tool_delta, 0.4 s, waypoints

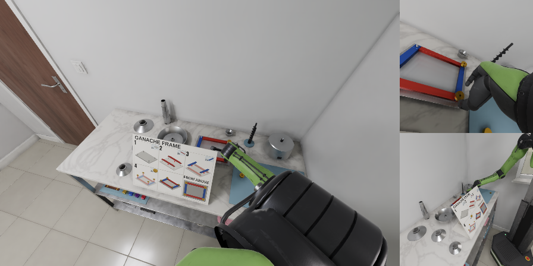R 160 767 508, -6 100 3, 47 0 88, 26, tips 15 19 124, 15 75 125, 6 44 74, -10 40 66. Base. Head -38 48. Camera 837, 0 74 67, 100 0 0

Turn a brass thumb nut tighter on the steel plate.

R500500531501492479501t500500500i500500500m500500500r500499500 B500500500
